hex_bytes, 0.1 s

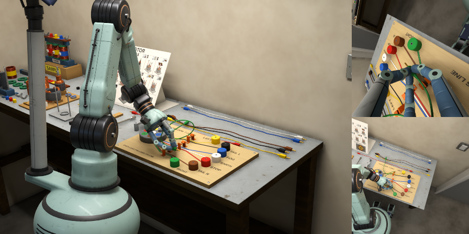R -48 723 1488, 54 69 -48, -51 73 47, 3, tips 0 -5 145, 11 4 147, -12 4 146. Base. Camera 782, -2 38 92, 100 5 0

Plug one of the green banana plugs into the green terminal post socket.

8067F98068127EE7E4FFF800800800800800800800800800800800800
